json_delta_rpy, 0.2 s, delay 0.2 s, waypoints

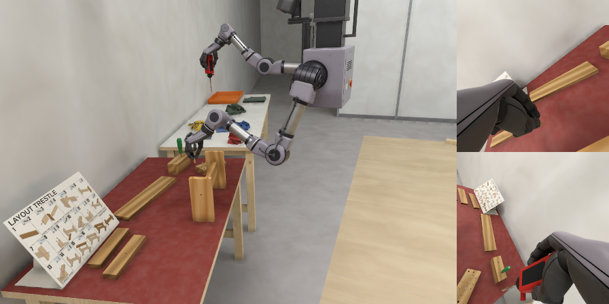R 718 -115 633, 13 -5 -99, 68 74 5, 32, tips -6 20 121, 22 63 123, 5 71 125, -14 78 122, -32 66 110. L 525 391 269, 5 9 -99, -91 -41 -9, 0, tips 15 -41 124, 21 -53 125, 5 -55 125, -12 -43 56, -28 -40 51. Base. Camera -316 1552 801, 46 -82 -34, -88 -47 -6

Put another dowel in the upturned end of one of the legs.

{"right": {"position": {"x": -0.1, "y": -0.2, "z": 2.0}, "rotation": {"roll": -0.2, "pitch": -0.4, "yaw": 0.5}, "grip": 0.18, "thumb": {"thumb_x": 17.7, "thumb_y": 46.1, "thumb_z": -16.1}, "index": {"index_x": -2.0, "index_y": -22.7, "index_z": -10.8}, "middle": {"middle_x": 0.0, "middle_y": -17.0, "middle_z": -6.2}, "ring": {"ring_x": 3.0, "ring_y": -8.0, "ring_z": -1.0}, "little": {"little_x": 2.9, "little_y": 0.4, "little_z": 0.2}}, "left": {"position": {"x": 0.3, "y": -0.2, "z": 0.1}, "rotation": {"roll": 0.2, "pitch": 0.0, "yaw": 0.0}, "grip": 0.01, "thumb": {"thumb_x": -0.9, "thumb_y": -7.0, "thumb_z": -2.1}, "index": {"index_x": 0.1, "index_y": 1.5, "index_z": -0.5}, "middle": {"middle_x": 0.0, "middle_y": 5.6, "middle_z": -2.8}, "ring": {"ring_x": 0.1, "ring_y": 0.0, "ring_z": -0.1}, "little": {"little_x": 0.0, "little_y": 0.1, "little_z": 0.0}}, "base": {"forward": -7.0, "left": -3.5, "turn_left": 3.5}}
